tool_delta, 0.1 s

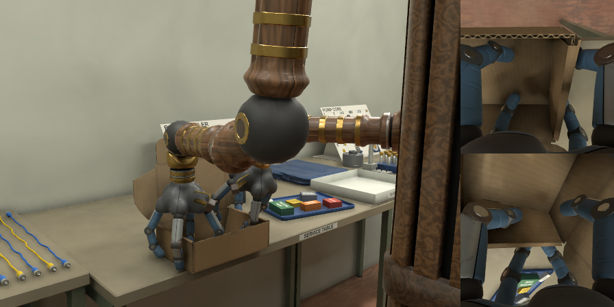R 26 382 1170, -27 91 31, -23 -37 90, 56, tips 0 -45 180, 60 0 179, -7 30 179, -19 1 182. L -111 422 1021, 1 100 1, -10 1 -100, 102, tips 0 61 178, 61 0 178, -1 -61 178, -61 0 179. Base. Camera 442, 0 17 99, 100 0 0

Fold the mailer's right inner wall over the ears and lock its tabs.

R495497505507497480501t500499500i499500501m510500500r514492493 L500504514496496498484t500501500i518494503m495508500r502497499 B500500500
